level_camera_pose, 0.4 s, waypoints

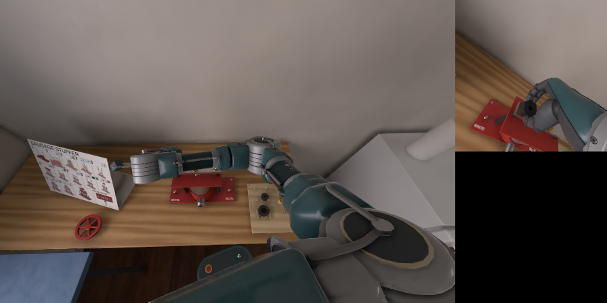R -220 562 312, 1 100 3, 1 -3 100, 30, tips 12 23 124, 23 67 125, 6 68 125, -10 41 56, -22 41 51. Base. Camera 839, 0 83 56, 100 0 0
R445641328501600503501497600030t500500500i500500500m500500500r500500500l500500500 B500500500

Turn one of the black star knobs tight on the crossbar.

R445640328502600503507497600034t502497500i500503500m500501500r500499500
